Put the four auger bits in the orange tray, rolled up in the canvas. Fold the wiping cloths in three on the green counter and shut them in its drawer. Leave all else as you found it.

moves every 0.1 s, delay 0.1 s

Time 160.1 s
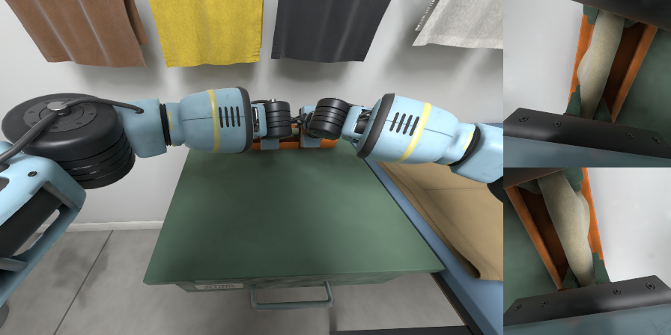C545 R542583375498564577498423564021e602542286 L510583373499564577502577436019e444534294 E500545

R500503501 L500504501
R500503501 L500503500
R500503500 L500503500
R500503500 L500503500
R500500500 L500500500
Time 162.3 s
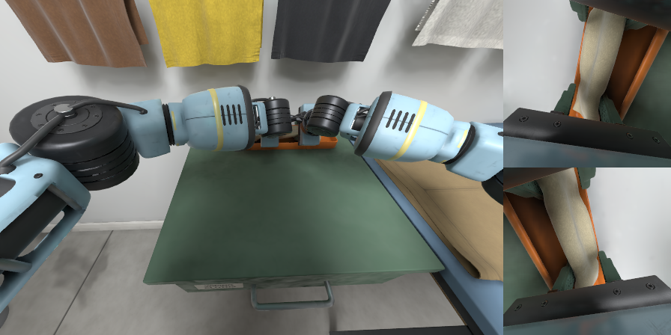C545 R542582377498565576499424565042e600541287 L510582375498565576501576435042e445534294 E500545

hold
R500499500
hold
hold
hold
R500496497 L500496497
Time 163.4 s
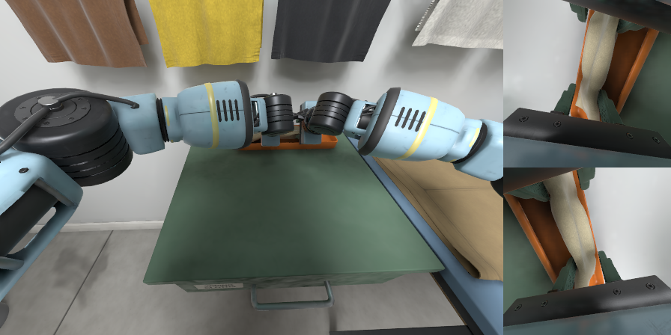C545 R542577373499564577499423564042e603539285 L510578371498564576501576436042e443531294 E500545

R500492489 L500490489
R500491488 L500491488
R501490487 L500491488
R501491487 L500490487
R503490486e503499498 L497489485e492488498
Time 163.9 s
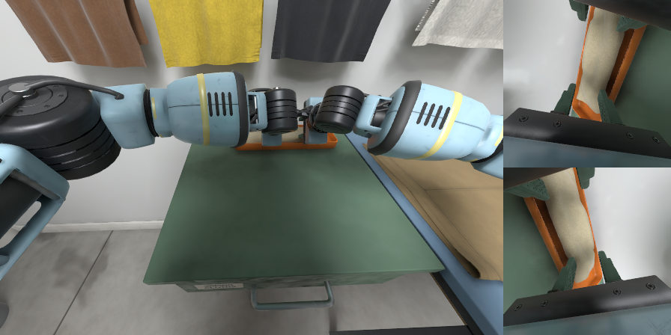C545 R542572367499564577499423564042e606537283 L510573365498564577501577436042e440527294 E500545

R506489484e511491492 L493489484
R511489482 L487488483
R515488482501500499500 L483488482
R517492483 L479491484
R518494485 L478494486
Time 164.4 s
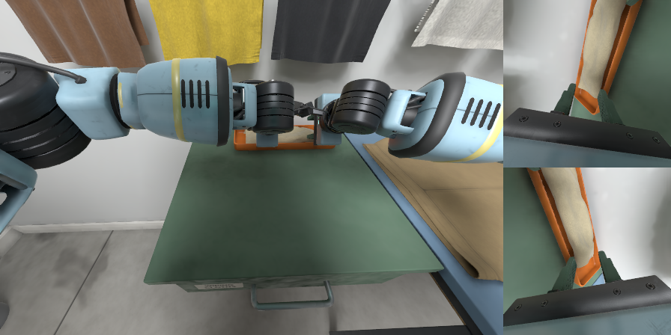C545 R546568359499564577499423564042e612535279 L505567356498564577501577436042e433522293 E500545

R518497488501500500500 L478497488501500500500
R518499490502500500500 L477499489503500500500
R519500491503500500500 L474501490503500500500
R520500492503500500500 L472501491503500500500e473497493
R522500493503500500500 L469502492503500501500e473498492
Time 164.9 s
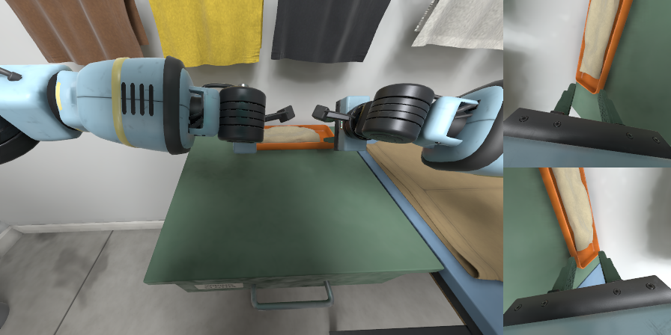C545 R557566352499561579499421561042e624536269 L491566349499562579501579438042e416520290 E500545

R524500494503500500500 L468503493503500501500e470501491
R524500496503500500500 L466505495502500500500e469501489
R523501497502500500500 L466506496502500500500e468504488
R515500499 L478504498e480503492
R505500500 Le495502498
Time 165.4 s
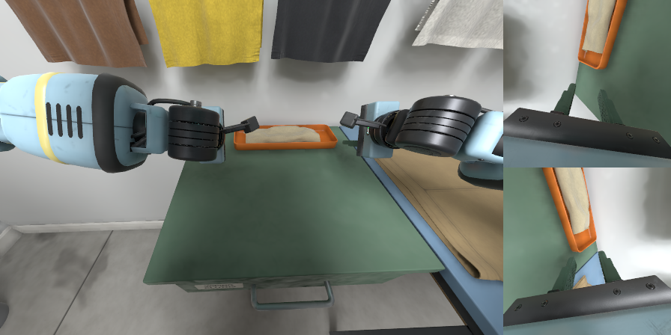C545 R569566349499557582499418557042e631537259 L474568346498558582501582442042e401521284 E500545

hold
hold
R489500506499500500492 L515500506499499500492
R478500513497500500484 L531500513497499500484
R474501516496500500500 L537500516496500500500
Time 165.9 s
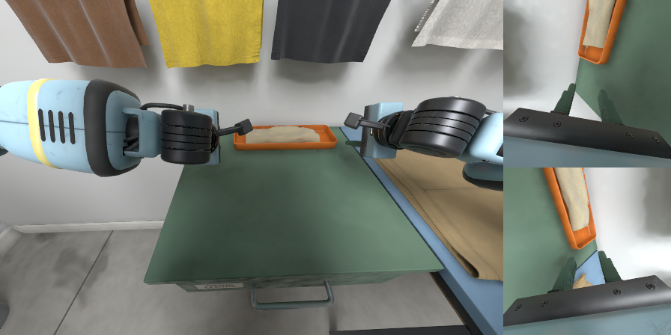C545 R568566350499558582499418558039e630537261 L476568347498558581501582442036e403521286 E500545

R475501515496500500492e478493524 L535500516496500499492e535500510
R476501514496500500500 L531499514496500499500e532498508
R479501514495500500492 L529499514496500500492
R481502514496500500500 L526500514496500500500
R483503514496500500500 L523501514496500500500
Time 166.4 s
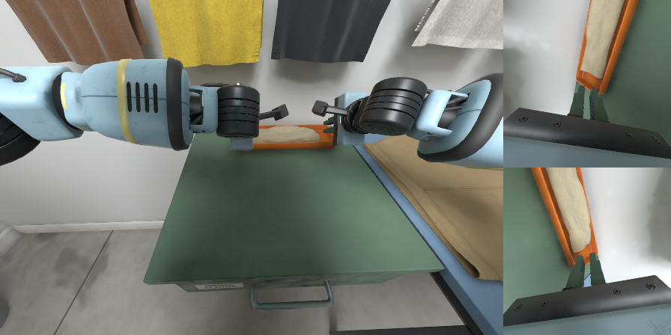C545 R555566358499564577499423564010e618534274 L493568355498564577502577436010e422521291 E500545

R484504514495499500500 L519501515496500499500
R486504513496499500500 L517503514496501499500
R487506513496500500500 L516505514496501500500
R487508513495500500496 L515506514496500500497
R488510513495500500500 L514509514495500500500
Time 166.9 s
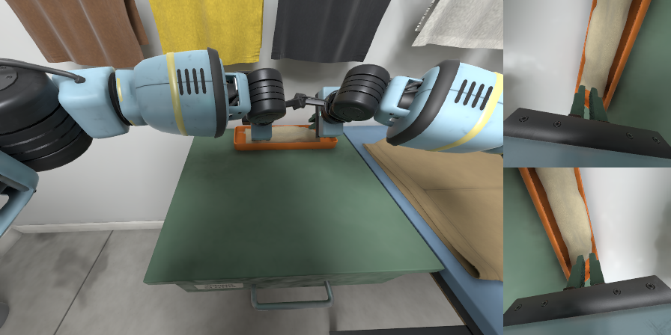C545 R547569366499570571499429570010e609534282 L504569363498570571502571430010e434524293 E500545

R490511513496500500491 L511510514495500500495
R492512513496500500500 L509511514496500500500
R493512511495500500500 L507510512496500500500
R496508506 L504506507
R498502502
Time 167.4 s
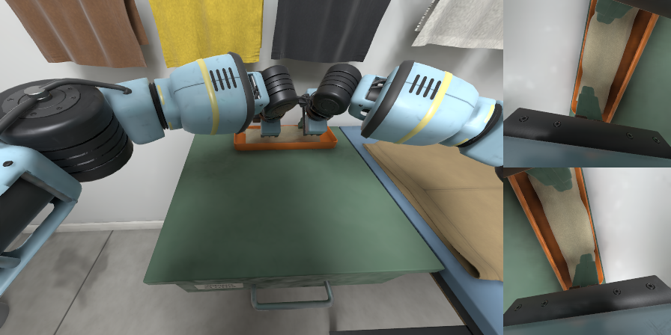C545 R542575373499576565498435576000e599536287 L510574370498576565502565424000e446529294 E500545

L500500500
hold
hold
R501502502 L500502502
R501503504 L500503504
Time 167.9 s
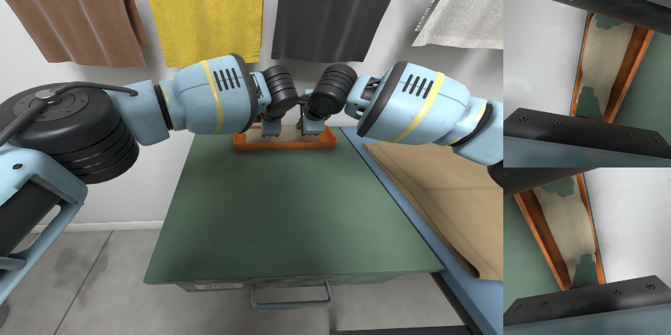C545 R542575374499576565498435576000e599536287 L510575371498576565502565424000e447530294 E500545

R500504505 L500503505
R499503505 L500503505
R499503505 L500503505
R500503505 L500503505
R500503505 L500503505
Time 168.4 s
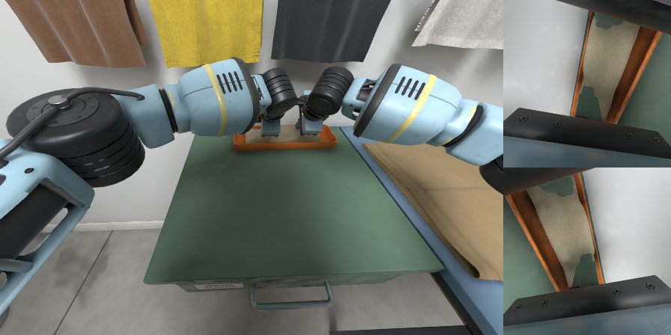C545 R542577376499576565498435576000e597537288 L510577374498576565502565424000e448532294 E500545

R500503504 L501503504
R500504504 L500504504
R500504504e498499501 L500504504500501499500
R500504504e497498501 L500504504e502499501
R500504503 L499504503e502499500
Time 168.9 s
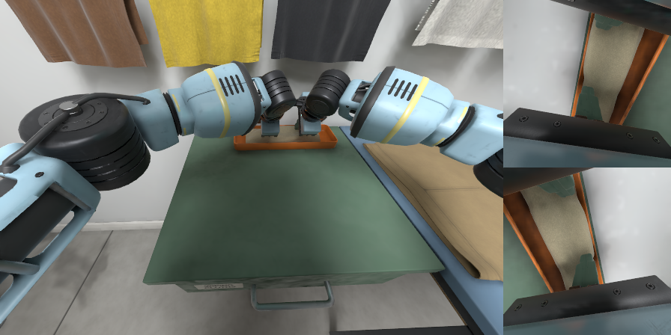C545 R542579378499576565498435576000e595537289 L510579376499577564502564423000e450533293 E500545

R500505501 L500504501500500500500
R500506500 L500506500
R499505501 L500505501
R500504501 L500504501
R500504500 L500504500
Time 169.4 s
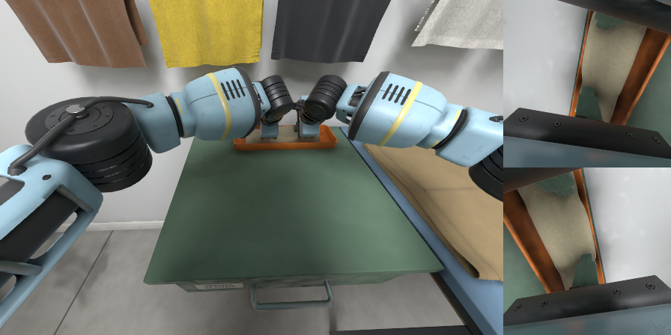C545 R542582379499576565498435576000e595539289 L510582377499577564502564423000e450534294 E500545

R500504500 L500504500
R500504500 L500504500
R500500500 L500499500
hold
hold
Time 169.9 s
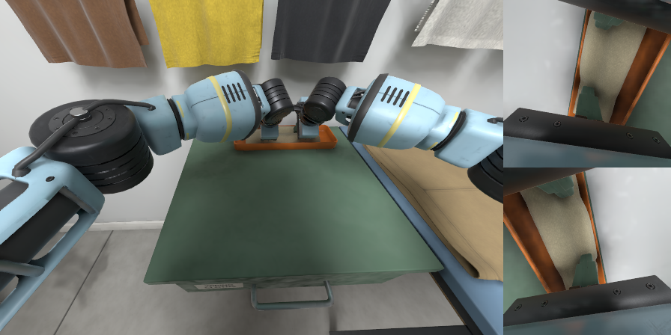C545 R542582379499576565498435576000e595539289 L510582377499576564502564424000e450535294 E500545

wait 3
L500501501
hold
R500501501 L500501501
hold
L500501500
R500501499 L500501499
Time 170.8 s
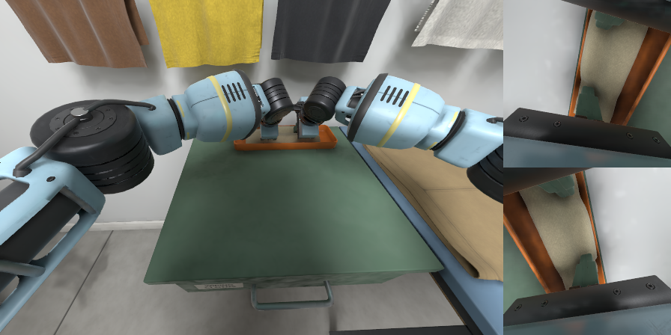C545 R542582379499576565498435576000e595539289 L510582377499577564502564423000e450535294 E500545

R500502497 L500502498
R500502497 L500501497
R501501497 L500501496
R501501496 L500501496
R500502496 L500501496
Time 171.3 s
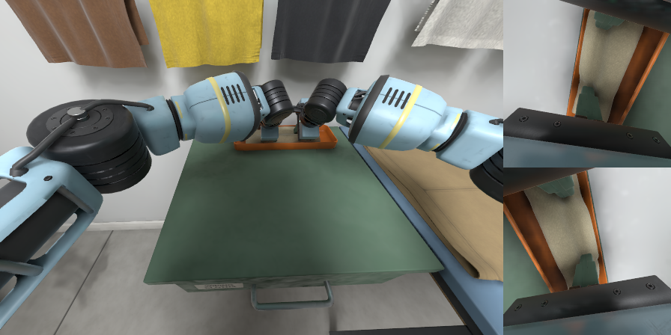C545 R542583378499576565498435576000e596539289 L510583376499577564502564424000e449535294 E500545

R500501496 L500501496
R501501496 L500501496
R501501496 L500501496
R500501496 L501501496
R500501496 L500502496
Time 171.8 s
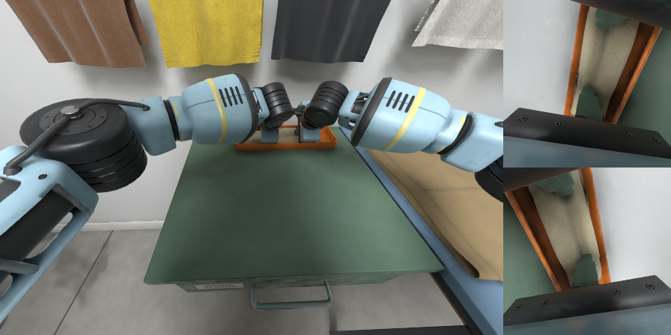C545 R542583375499576565498435576000e598539288 L510584373499576564502564424000e448534294 E500545

R500501496 L500501496
R500502496 L500501496
R500502496 L500501496
R500502496 L500502496
R500502497 L500502496
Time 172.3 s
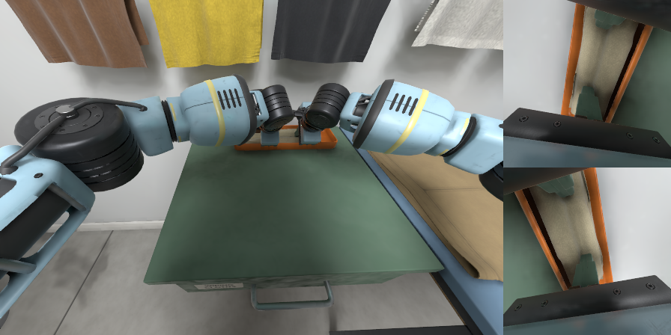C545 R542584374499576565498435576000e599540288 L510584371499576565502565424000e446534294 E500545

R501502498
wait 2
R500502500
L501500499
R500498497 L501497496
R501494494499500500500 L501492494499500501500
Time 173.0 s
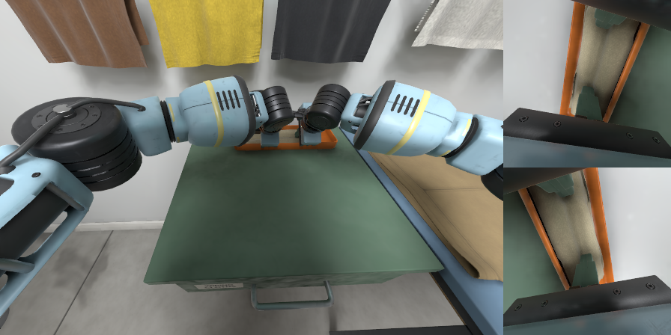C545 R542584373499576565498435576000e600539287 L510584370499576564502564424000e445534294 E500545

R501491495 L501490494
R500491497499500500510 L501490496500500501510
R499493499497500500509 L500492499498500500509
R499493501495500500509 L500493501495500500513
R500494503494500500500 L500494503494500500500
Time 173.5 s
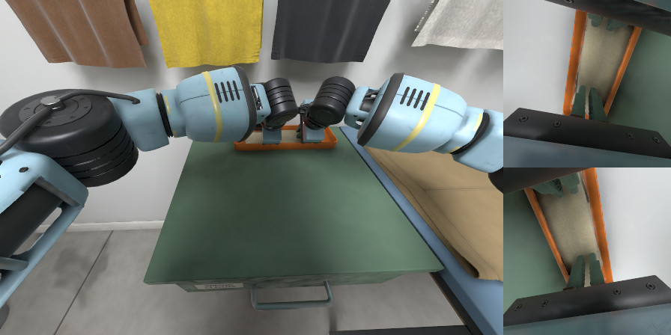C545 R542580371499579562498438579010e599537287 L510579368498578562501562422008e446531294 E500545

R500495504494500500507 L500495504494500500512
R500496506494500500500 L500495506494500500500
R499495507494500499508 L500496507494500500508
R500496509494500499500 L500497510494500500500
R499497510495500500500 L500498510495500500500
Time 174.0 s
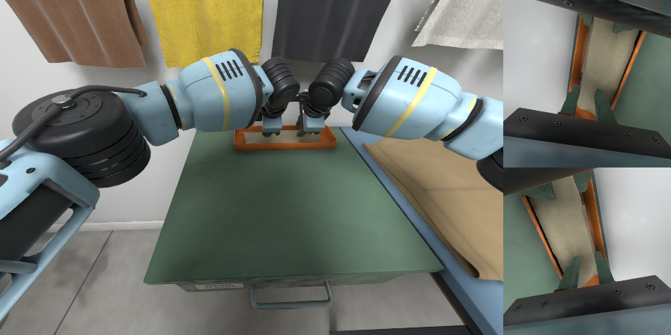C545 R542577373499584554498446584030e595535289 L510577371498584554501554416030e451531293 E500545

R500499507497500500500 L500499507497500500500
hold
hold
hold
R498498498499497507504 L501498498499503494504
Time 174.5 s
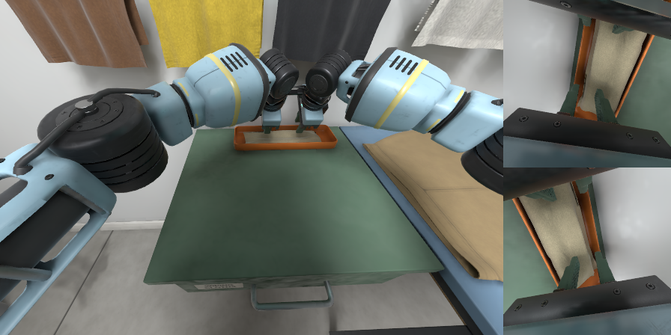C545 R542576376499587550498450587030e590535291 L510576374498587549502549413030e457532292 E500545

R497496496497493513508 L502496495498506487508
R497495495497492515500 L502495495498507484500
R496496495497492515504e515507494 L503495495498508484504
R497497495497492515500e514507494 L503497495498508485500e471506503
R498497496497492515504 L502498496498508485504
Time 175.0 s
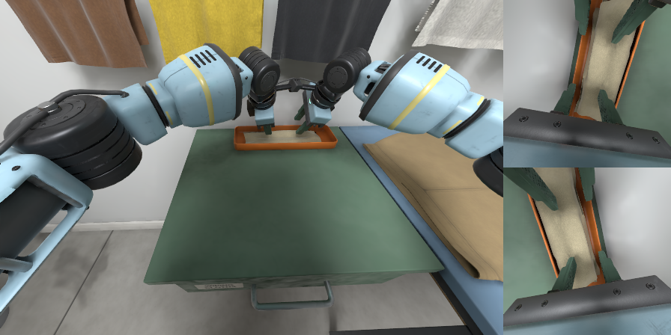C545 R540575374477586545499454589042e597538288 L512574371521586546503547412042e443534294 E500545

R497498496497492515500 L502498497498508485500
R498499497497492516504 L502499498497508485504
R499500498497492516500 L501499499497507484500
R500500499496493514500 L500500499497507485500
R499500500494495510500 L500501499495505489500
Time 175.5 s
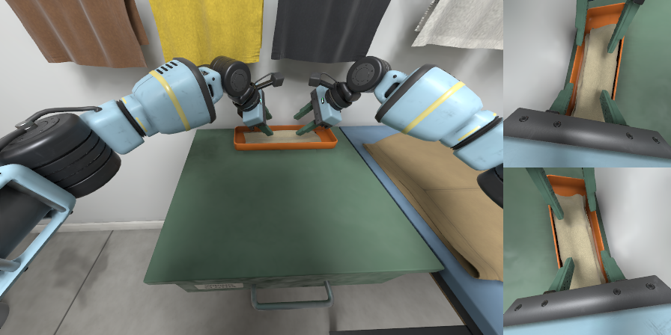C545 R539574372445576534498458591050e601546286 L513574370553577536503541409050e430543295 E500545

R499501500491498506504 L500502500492502494504
R499503500489499504500 L501503500490501496500
R500505500489499503500 L501505500489501497500
R499507500490499502500 L500507501489501497500
R500508501490499502504 L500507501490501497504
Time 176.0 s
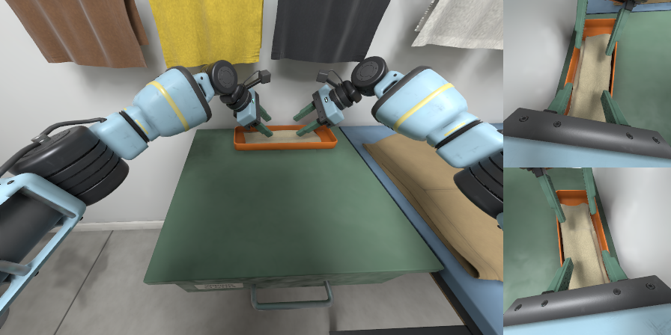C545 R539575372436575519498475597054e593546290 L513575370563575522503526403054e436545295 E500545

R500508501489499503500 L500508502490501497500
R499508501490499503500 L500508502490501497500
R499506501494499502500 L500506500
R500502500 L500502500498500499500
hold
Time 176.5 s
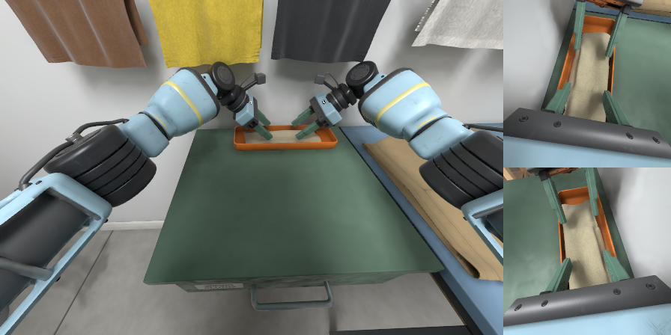C545 R539579373432573506498489599058e583545293 L513579370567574510502511401058e445544294 E500545

hold
hold
hold
R500501500499500499500 L500501500
R500503500 L500504500499500500500
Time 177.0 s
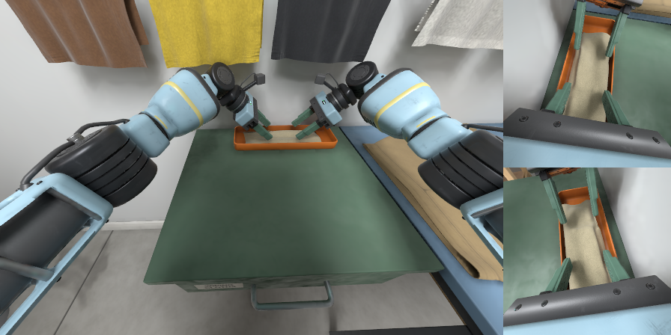C545 R539579373433574506498489599058e582545293 L513579370567574510503511401058e446544294 E500545

R499505500498500500500 L500506500
R500506500498500500500 L501506500498500500500
R500506500498500500500 L500506500498500500500
R500506500498500499500 L500505500
R500506500 L499506500
